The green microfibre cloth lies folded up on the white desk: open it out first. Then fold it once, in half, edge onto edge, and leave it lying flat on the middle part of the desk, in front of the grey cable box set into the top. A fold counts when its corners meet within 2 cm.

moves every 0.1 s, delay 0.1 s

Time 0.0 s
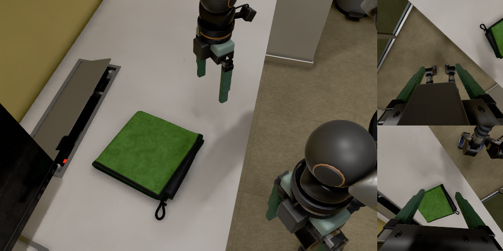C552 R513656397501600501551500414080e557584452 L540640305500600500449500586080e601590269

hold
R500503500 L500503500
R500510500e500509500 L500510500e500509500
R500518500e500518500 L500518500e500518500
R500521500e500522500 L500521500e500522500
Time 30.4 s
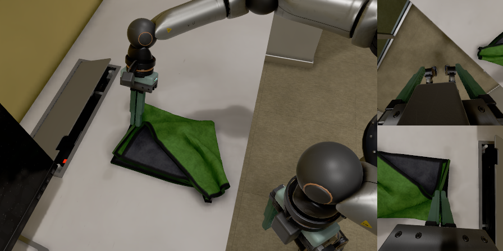C552 R467690399488593466405499533002e541624440 L540649305500600500449500586080e601600269

R501493499
hold
hold
hold
hold
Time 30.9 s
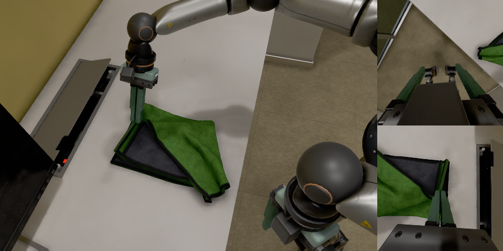C552 R468688399488593466405499533002e542622441 L540649305500600500449500586080e601600269

R500506500498500498500
R499512500497500496500
R498517500496499495500
R497518500495499495500
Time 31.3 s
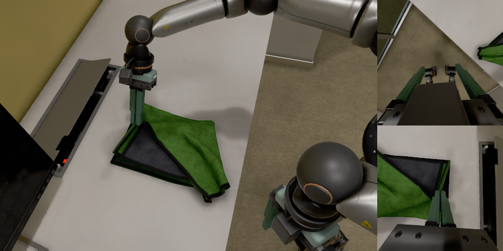C552 R467692399493593463405505532002e540625437 L540649305500600500449500586080e601600269

R497517500495500495500
R498513500496500496510
R498507501498500498509
R496502502500500499518
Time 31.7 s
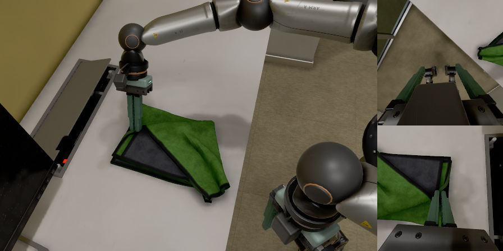C552 R466697399498591458406512531008e537628431 L540649305500600500449500586080e601600269

R495500502
R494500502500500500518
R494500502
R495501502
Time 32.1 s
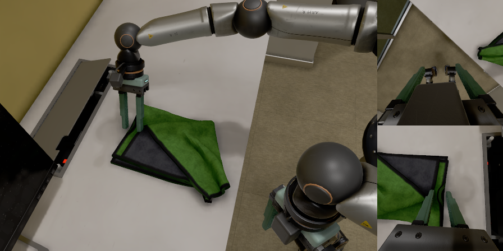C552 R464697400498591458406513531032e535629426 L540649305500600500449500586080e601600269

R497503501
R499505501
R500506500
R500506500
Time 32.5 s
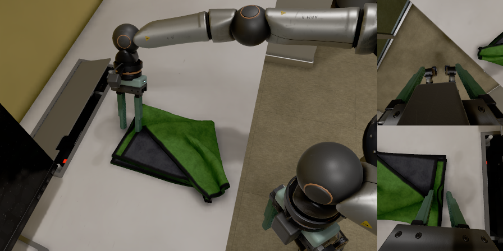C552 R463698400498590457406513531032e534631421 L540649305500600500449500586080e601600269

hold
hold
R499499500
R500495502501500500494
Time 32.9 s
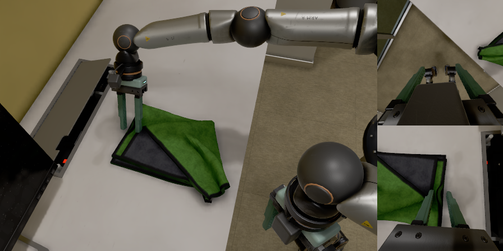C552 R463698400498590457406513531032e534631420 L540649305500600500449500586080e601600269

R502495510
R504497518
R504502514
R502506505
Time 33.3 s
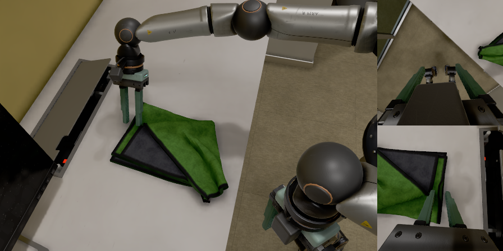C552 R464697405498591458406513532026e535630425 L540649305500600500449500586080e601600269

R500506500
R499506499
R500505500
hold
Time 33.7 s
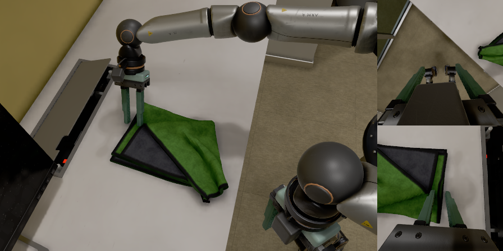C552 R464699405498590457406513532026e535631424 L540649305500600500449500586080e601600269

R500504500
hold
R500504500501500500494
R501503500
R502502499501500500488
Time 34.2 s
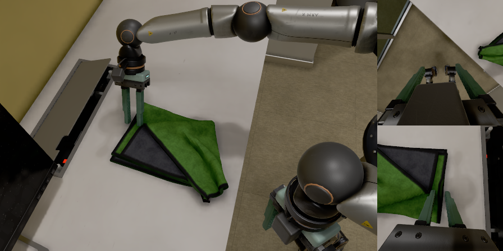C552 R464699405498591458406513532020e535631425 L540649305500600500449500586080e601600269

R502502499
R502502500500500500493
R503502499500499500493
R503503499
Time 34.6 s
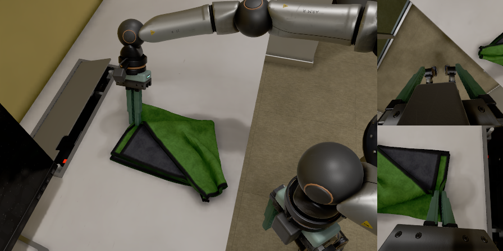C552 R465698405498590457406513532006e536630428 L540649305500600500449500586080e601600269

hold
hold
hold
R501502500500500500490
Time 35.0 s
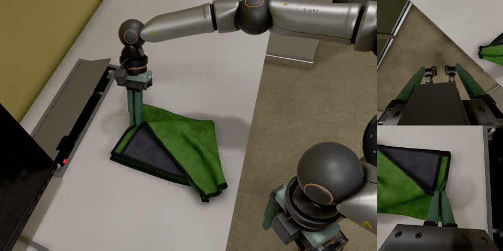C552 R466698404498591458406513531006e537630430 L540649305500600500449500586080e601600269

hold
hold
hold
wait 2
R502498500501500501500
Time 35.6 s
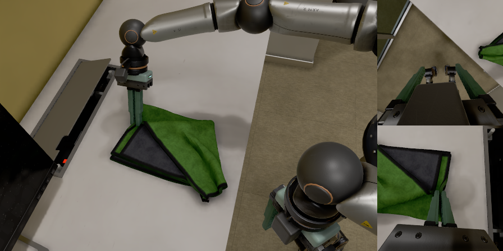C552 R466698404498590457406512531004e537630430 L540649305500600500449500586080e601600269

R504491499502500503500
R506483498502500505500
R507477497502500506500
R508477497502500506500
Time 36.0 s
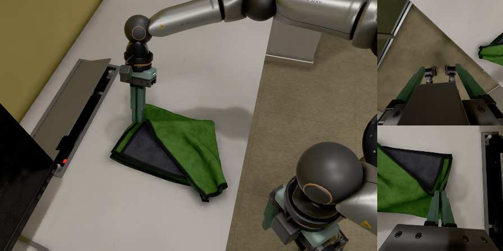C552 R468694404493591460405507532004e540627438 L540649305500600500449500586080e601600269

R507481498502500505500
R505487498501500504500
hold
R500499500
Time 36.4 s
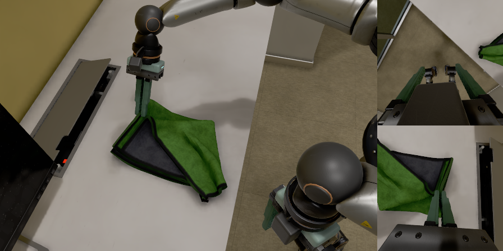C552 R471687403486591462405499532004e546623447 L540649305500600500449500586080e601600269

hold
hold
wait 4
R504494498502500501500
R510485496505500501500
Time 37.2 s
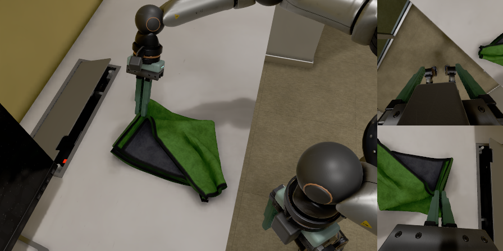C552 R471687403487592462405499532004e546622448 L540649305500600500449500586080e601600269

R519473494509500502500
R526465492512500503500
R530460491513501504500
R531458490514501503500
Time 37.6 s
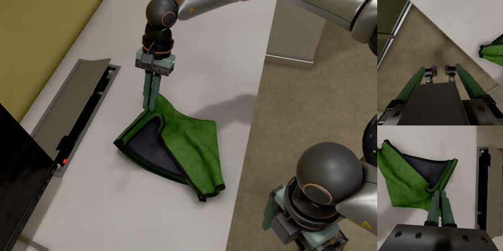C552 R478676401483595473405492531004e550619452 L540649305500600500449500586080e601600269

R531458489515500503500
R531458489514500503500
R531458489513500504500e495486493
R530458489511500504500
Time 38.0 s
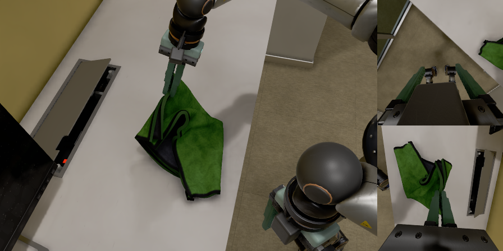C552 R493656396476597495407478529004e550614452 L540649305500600500449500586080e601600269

R529458489505500505500
R529459490499499506500
R528459490497498506500
R527460490497498506500
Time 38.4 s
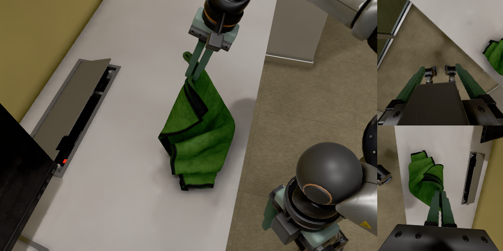C552 R505638392467594500409468527004e550610451 L540649305500600500449500586080e601600269

R527459489496498507500
R527459490496498507500
R527459490496499506500
R527458490496499506500e503475495
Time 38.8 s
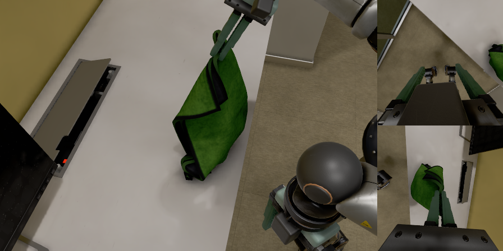C552 R515622388459591495412461526004e550606450 L540649305500600500449500586080e601600269

R527458490497498507500e509468497
R526459490497498507500e511468497
R525461491497499507500e512470496
R522465492497499506500e512474497
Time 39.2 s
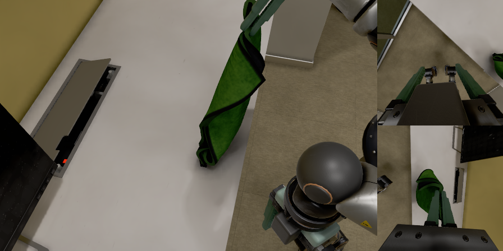C552 R527604384450586489415454527004e553594448 L540649305500600500449500586080e601600269

R516476494497499504500e509482498
R509486496498499503500e505490499
hold
hold
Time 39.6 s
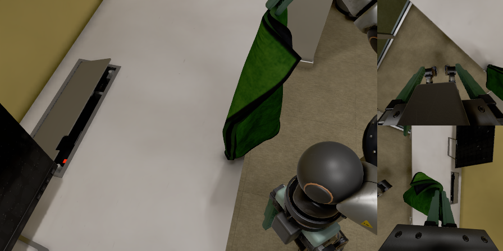C552 R534593382445582485418450528004e557586447 L540649305500600500449500586080e601600269

hold
hold
hold
R500499500
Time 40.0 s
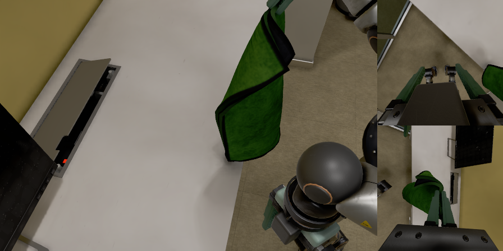C552 R534593382444582484418450528004e557586447 L540649305500600500449500586080e601600269

hold
hold
hold
hold
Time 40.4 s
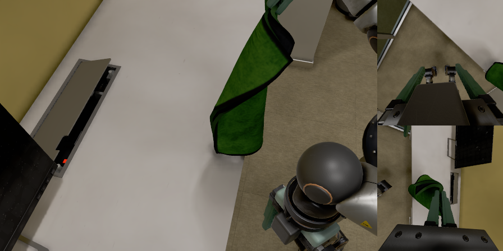C552 R534593382445582484418450528004e557586447 L540649305500600500449500586080e601600269

hold
hold
hold
hold
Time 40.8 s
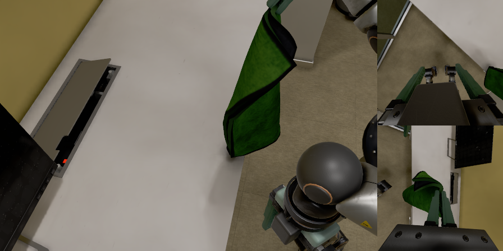C552 R534593382444582484418450528004e557586447 L540649305500600500449500586080e601600269

hold
hold
hold
hold
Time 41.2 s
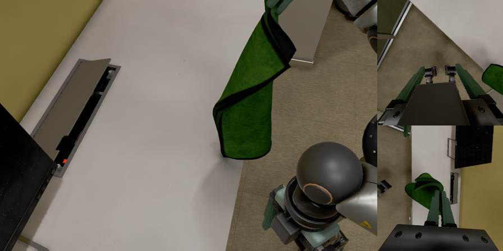C552 R534593382444582484418450528004e557586447 L540649305500600500449500586080e601600269

hold
hold
hold
hold
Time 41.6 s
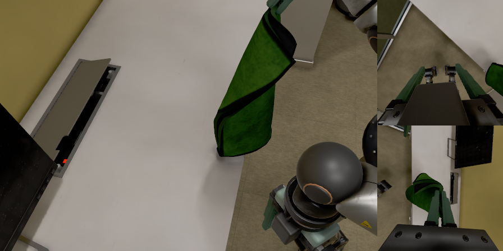C552 R534593382444582484418450528004e557586447 L540649305500600500449500586080e601600269

hold
hold
hold
hold
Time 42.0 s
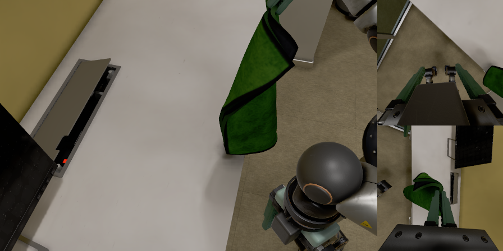C552 R534593382444582484418450528004e557586447 L540649305500600500449500586080e601600269

hold
hold
hold
hold
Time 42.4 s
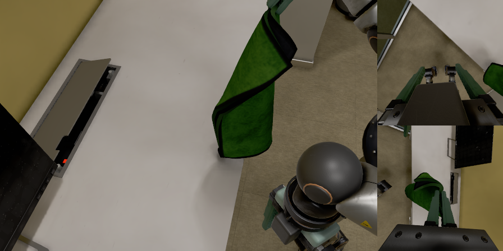C552 R534593382444582484418450528004e557586447 L540649305500600500449500586080e601600269

hold
hold
hold
hold
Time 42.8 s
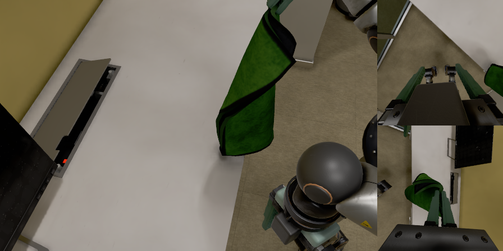C552 R534593382444582484418450528004e557586447 L540649305500600500449500586080e601600269

hold
hold
hold
hold
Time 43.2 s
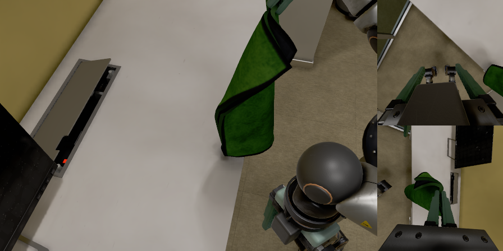C552 R534593382444582484418450528004e557586447 L540649305500600500449500586080e601600269

hold
hold
hold
hold
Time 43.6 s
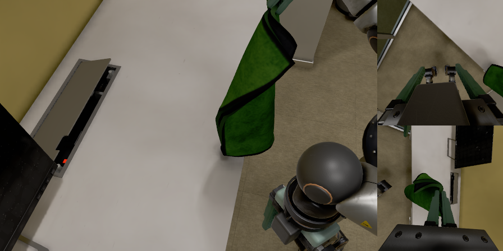C552 R534593382444582484418450528004e557586447 L540649305500600500449500586080e601600269

hold
hold
hold
hold
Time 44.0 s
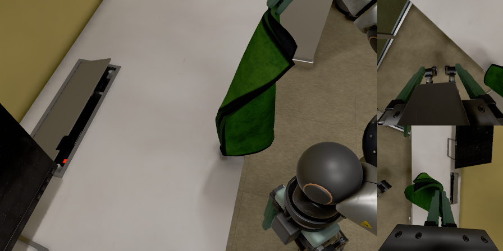C552 R534593382444582484418450528004e557586447 L540649305500600500449500586080e601600269

hold
hold
hold
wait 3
R509502496500500497500
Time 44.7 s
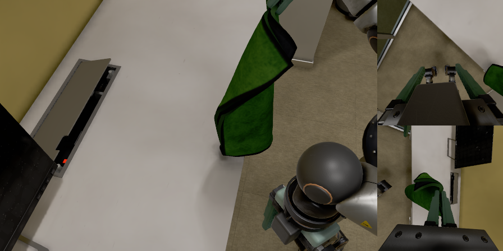C552 R534593382444582484418450528004e557586447 L540649305500600500449500586080e601600269

R520503490500499493500
R532506484499498488500
R539511480498498485500
R536521482499499484500e500493493
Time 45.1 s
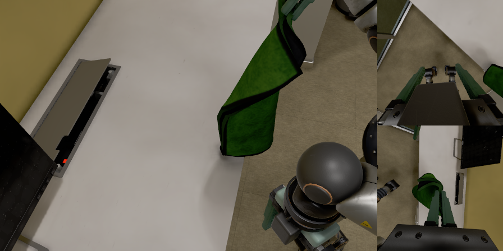C552 R544595377455588483412461527004e556582443 L540649305500600500449500586080e601600269

R527532486501499485500e498500497
R514543492503499488500
R504551496504500490500
R499554498504500491500
